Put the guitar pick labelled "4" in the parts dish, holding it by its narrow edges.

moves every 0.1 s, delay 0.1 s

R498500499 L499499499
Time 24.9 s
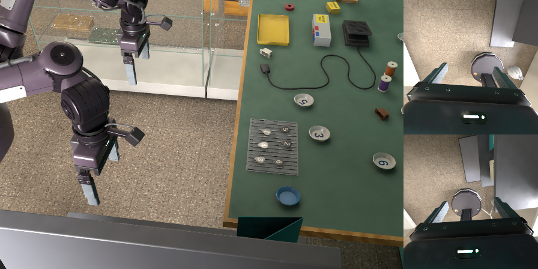C545 R447683401500600500479500402110e372616378 L454692506500600500480500402110e390623544

B501502498
R499499499 B503508494
B506516488
B510524482
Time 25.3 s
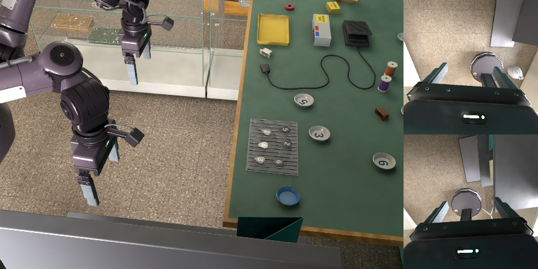C545 R447683400500600500477500403110e373616380 L457691505500600500478500403110e393623546

L500501503 B513532477
B516539472
B519545467
B521549463
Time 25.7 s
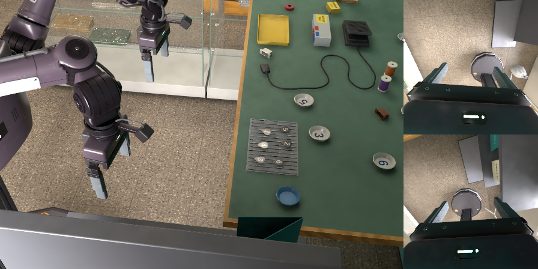C545 R453683406500600500469500405110e377616392 L471692510500600500470500405110e411623555

B522553459
B524557457
B526560455
B527561454
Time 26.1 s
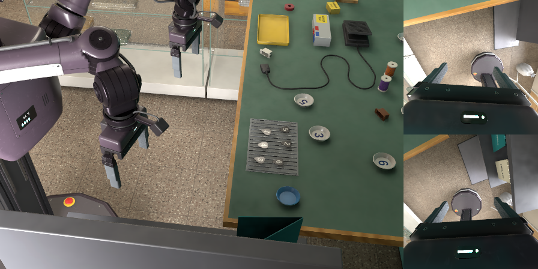C545 R462683412500600500457500410110e385616408 L493692513500600500457500410110e440623566

B526561454
B526560454
B525558455
B524556458
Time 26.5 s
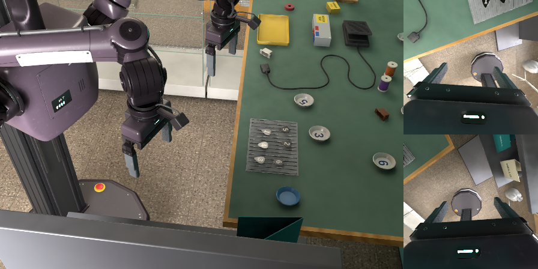C545 R472683418500600500445500417110e395616424 L518692513500600500445500416110e472623572

B522552461
B520547464
B518542468
B515536473
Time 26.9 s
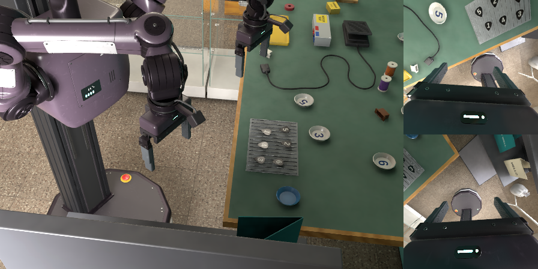C545 R482683421500600500435500424110e404616435 L538692510500600500435500424110e498623575

B511529479
B508521484
B506514490
B503506496
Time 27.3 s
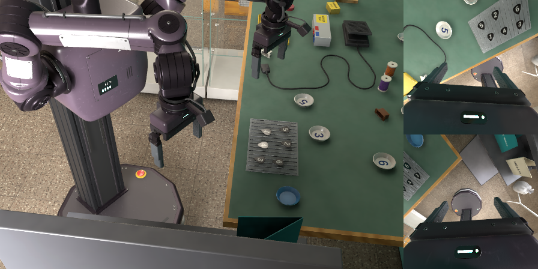C545 R485683422500600500432500427110e409616440 L545692508500600500432500427110e510623575

hold
hold
hold
hold
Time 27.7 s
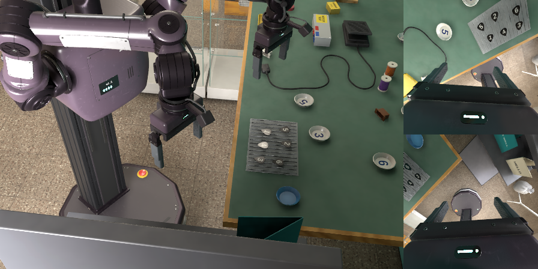C545 R485683421500600500432500427110e410616441 L545692508500600500432500427110e510623575

hold
hold
R498500500
hold
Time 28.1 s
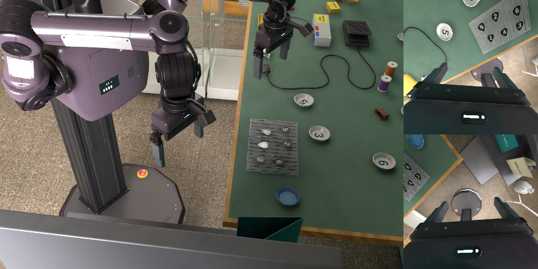C545 R485683422500600500432500427110e410616441 L546692508500600500432500427110e510623575

hold
L498501494499503499460
L497503488498507498460
L497504483498510498460
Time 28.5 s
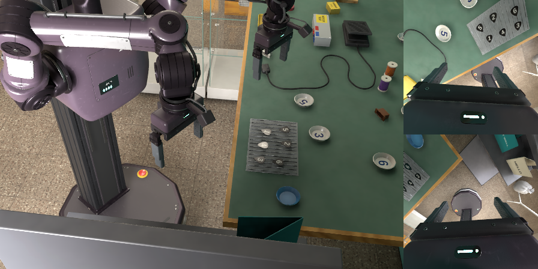C545 R485683422500600500432500427110e410616441 L545693506501600499428500430110e511623574

L497505479497513497500
L496507475496515497460
L495509474495515497460
L496509473495515497461e513509492
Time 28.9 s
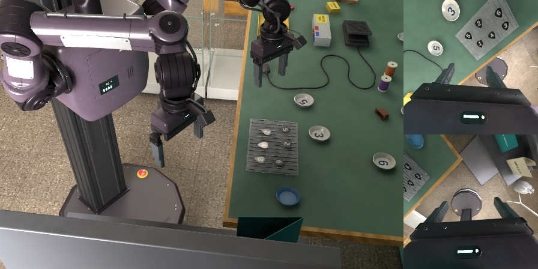C545 R485683422500600500432500427110e410616441 L544696495504600493415500447070e513624571

L496510474495516497500e514511491
L496512475495516497500e513512492
L495513475494516498500e514514492
L495515476494516499500e516516492
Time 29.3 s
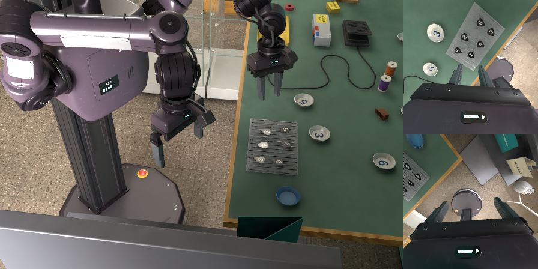C545 R485683422500600500432500427110e410616441 L543702484505599484405500469036e519629568

L495516478494516498500e516517492
L496518480494516498500e514516494
L496519482495516499500e513516494
L496521484495515500500e514519495
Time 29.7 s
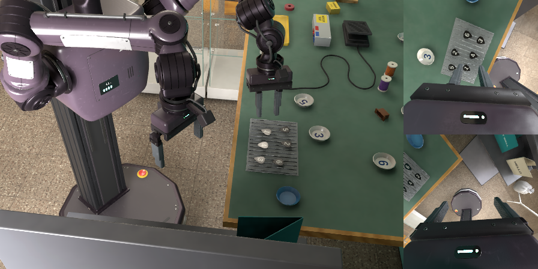C545 R485683422500600500432500427110e410616441 L542710474502597476400500494036e525636566

L496522487494514500500
L497520491495512500500e511518499
L497518495497510500500e510518498
L498516497498505500500
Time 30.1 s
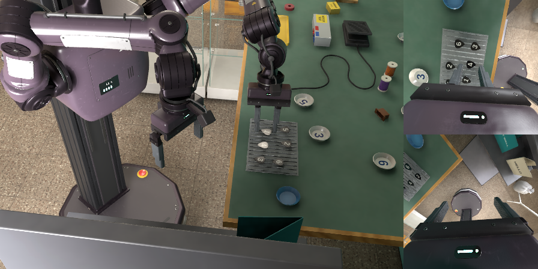C545 R485683422500600500432500427110e410616441 L541719470496595469401500512036e530644565

L499514499
L498507500
L498501500500500500500
hold
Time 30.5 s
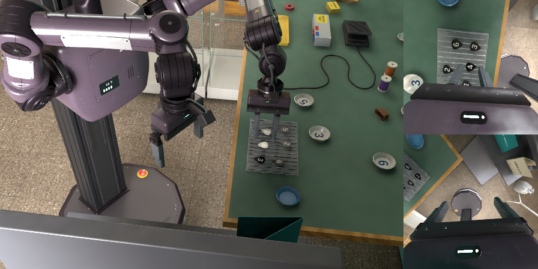C545 R485683422500600500432500427110e410616441 L541723470496595469401500514036e531647565

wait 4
L498499500
hold
hold
L498499501
hold
L499500500
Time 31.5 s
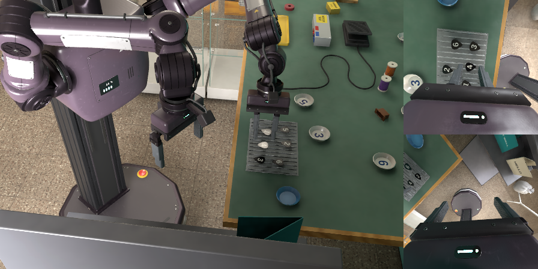C545 R485683422500600500432500427110e410616441 L540723470496595469401500513036e531647566

L498502499
L498504499
L498504499
L498504499
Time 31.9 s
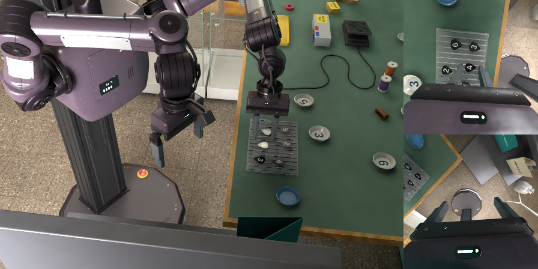C545 R485683422500600500432500427110e410616441 L540725469496595469401500513036e531647565

L498504499500501500500
L498504499
L498504499
L498504499
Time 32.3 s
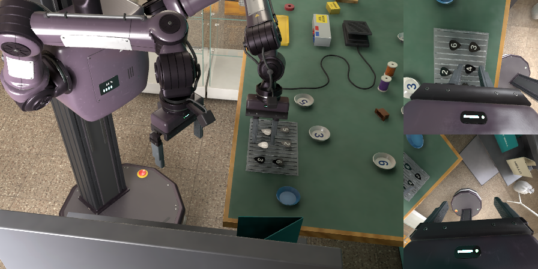C545 R485683422500600500432500427110e410616441 L540727469495595469401500514036e532648564

L498504499
L498504499
L499503500
L499503501
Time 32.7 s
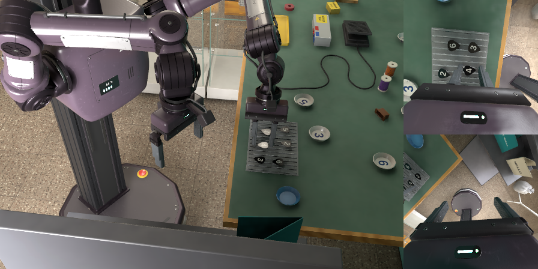C545 R485683422500600500432500427110e410616441 L540729468495595469401500514036e532649564

L499504501
L499504500
L499504500
L498504500
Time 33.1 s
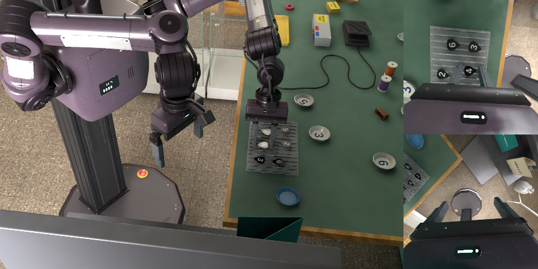C545 R485683422500600500432500427110e410616441 L540731468495595469401500514036e533649563

L498505500
L499499500
hold
hold
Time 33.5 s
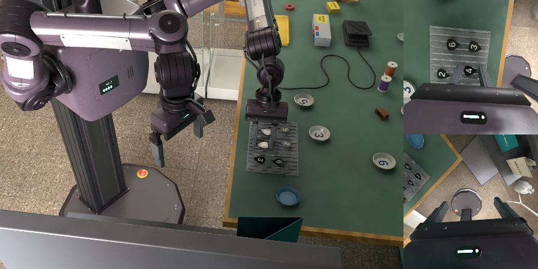C545 R485683422500600500432500427110e410616441 L540731468495595469401500514036e533650563

hold
hold
hold
L498499501500500500497
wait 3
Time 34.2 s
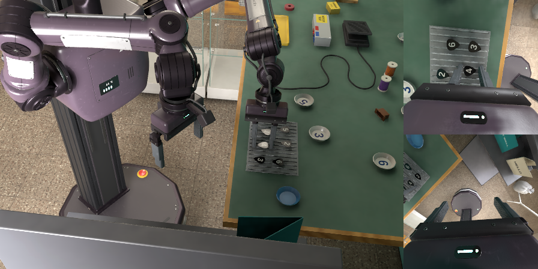C545 R485683422500600500432500427110e410616441 L540731468495595469401500514034e533650564

L499499500500500500497
hold
L498500500500500499497
hold
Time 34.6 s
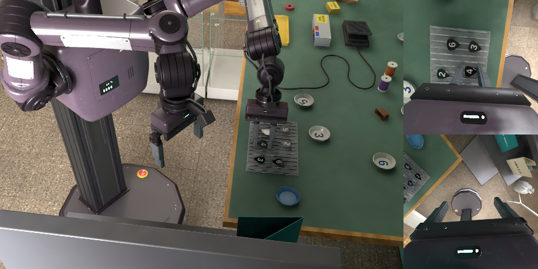C545 R485683422500600500432500427110e410616441 L540731468495595469401500514029e533650564

L498499500500500500497
hold
hold
hold
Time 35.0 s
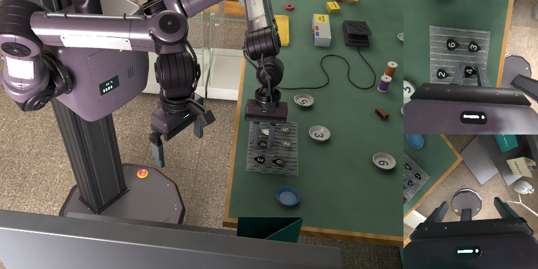C545 R485683422500600500432500427110e410616441 L539731468496595469401500514028e533650564

L499493500
L499486499
L500477496
L501473491
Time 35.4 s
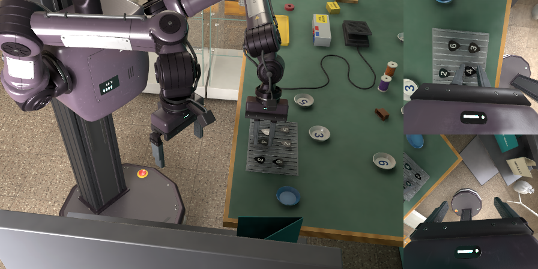C545 R485683422500600500432500427110e410616441 L540725468496595469401500514028e532648563

L504476478
L507482463e494488460
L510490454e492491450
L511495450
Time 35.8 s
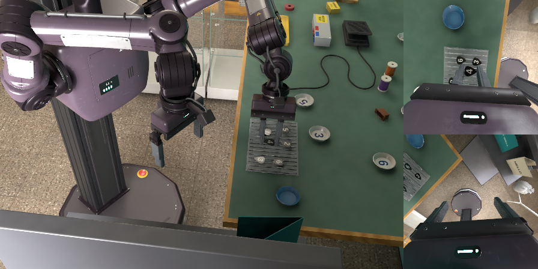C545 R485683422500600500432500427110e410616441 L543717453495595469401500514028e529643549

L511498449
L511500450
L510504454
L509508459
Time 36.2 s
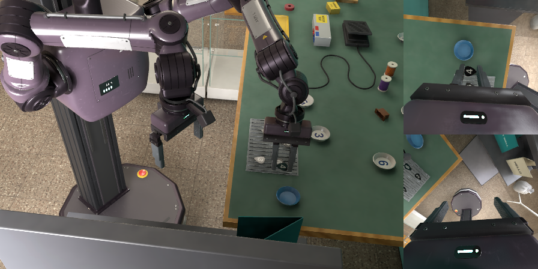C545 R485683422500600500432500427110e410616441 L549718431495595469401500514028e523646525

L507515472
L504520484
L502518495
L500513500
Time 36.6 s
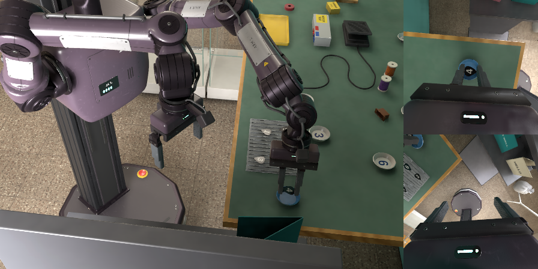C545 R485683421500600500432500427110e409616441 L551725422495595469401500514028e520653514

hold
L499501502
hold
L500500501
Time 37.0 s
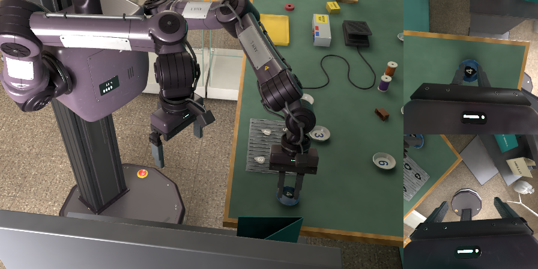C545 R485683422500600500432500427110e409616441 L551727422496595469401500514028e520654514

hold
hold
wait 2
L499499502
L499499503
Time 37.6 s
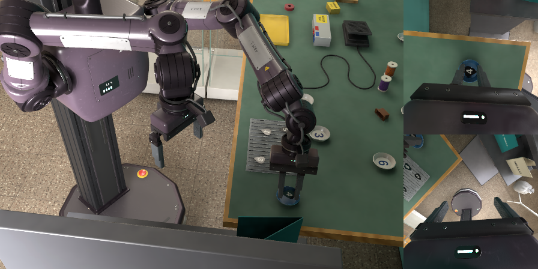C545 R485683422500600500432500427110e410616441 L551727422496595469401500514028e520654514

hold
hold
hold
L499499501500500500505
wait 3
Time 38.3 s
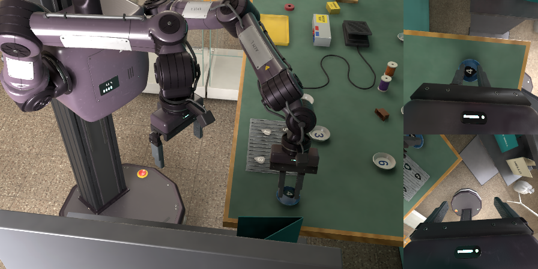C545 R485683422500600500432500427110e410616441 L551727423496595469401500514028e521654515

hold
hold
L498496501
L498488501
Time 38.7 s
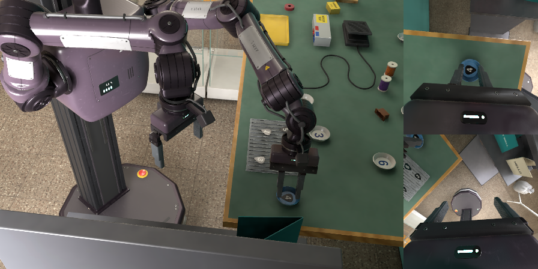C545 R485683422500600500432500427110e410616441 L551727423496595469401500514033e520653515

L499479501
L499471502e490488496
L499468502e488486495
L498466501
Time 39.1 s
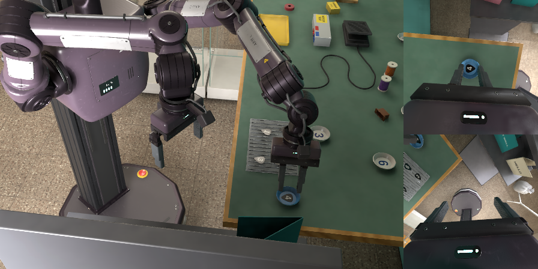C545 R485683422500600500432500427110e410616441 L551717423496595469401500514033e517648514

L498470501500500500527
L499476501
L499485501
hold
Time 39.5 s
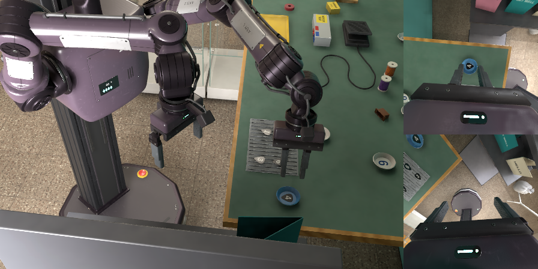C545 R485683422500600500432500427110e410616441 L551705422496595469401500514033e513644512

hold
L499500502
hold
hold
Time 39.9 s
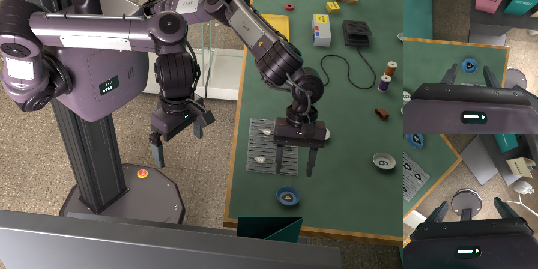C545 R485683422500600500432500427110e410616441 L551705422496595469401500514060e513644512

hold
hold
hold
hold
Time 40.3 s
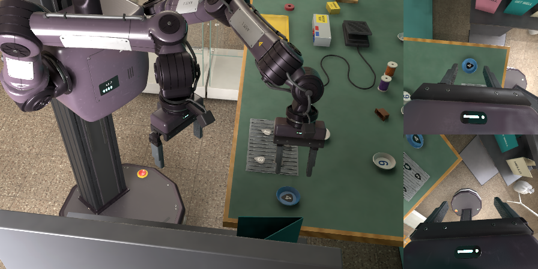C545 R485683422500600500432500427110e410616441 L551705422496595469401500514060e513644512

hold
hold
hold
hold
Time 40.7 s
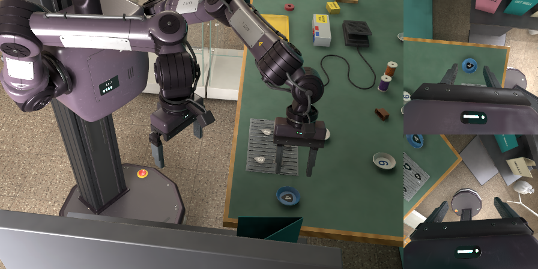C545 R485683422500600500432500427110e410616441 L551705422496595469401500514060e513644512

done
